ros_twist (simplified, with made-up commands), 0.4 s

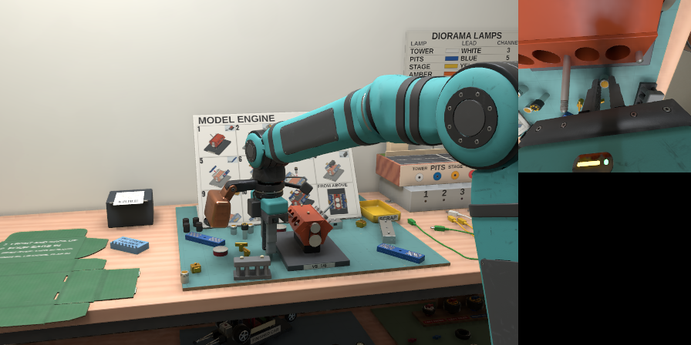R 600 430 38, 0 0 -100, -87 -49 0, 15. Camera -433 289 473, 96 15 -24, 15 -99 -1

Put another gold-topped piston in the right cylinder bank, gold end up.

twist: {linear: {x: 0.001, y: -0.006, z: 0.171}, angular: {x: 0.05, y: 0.02, z: -0.14}}
gripper: {position: 0.008}
